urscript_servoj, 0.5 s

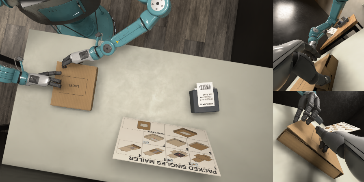R joints 66 66 -60 124 85 -36 -12, 486 -143 29, 19 32 -93, 46 81 37, 0, tips 64 95 80, 23 72 101, 4 74 106. L joints 109 41 -114 120 14 8 68, 421 -30 57, 4 -59 -81, -5 81 -59, 60, tips 15 -9 125, 21 -85 126, 4 -84 125. Torso joints 199. Base. Camera 723 209 1160, -7 2 -100, 29 96 0
servoj([1.1512, 1.1448, -1.0484, 2.1575, 1.4883, -0.6229, -0.2048]) # right
rq_move(255) # right
set_thumb([0.064, 0.095, 0.080]) # right
set_index([0.023, 0.072, 0.101]) # right
set_middle([0.004, 0.074, 0.106]) # right
servoj([1.9092, 0.7210, -1.9950, 2.0948, 0.2376, 0.1349, 1.1804]) # left
rq_move(94) # left
set_thumb([0.015, -0.009, 0.125]) # left
set_index([0.021, -0.085, 0.126]) # left
set_middle([0.004, -0.084, 0.125]) # left
set_torso([0.199])
set_base([0.000, 0.000, 0.0000])

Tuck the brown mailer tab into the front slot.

servoj([1.1623, 1.1592, -1.1010, 2.1843, 1.4433, -0.5833, -0.1687]) # right
set_thumb([0.065, 0.095, 0.080]) # right
set_middle([0.005, 0.076, 0.107]) # right
servoj([1.9070, 0.6965, -2.0117, 2.0686, 0.2350, 0.1349, 1.1803]) # left
rq_move(97) # left
set_thumb([0.013, -0.010, 0.125]) # left
set_middle([0.004, -0.085, 0.125]) # left
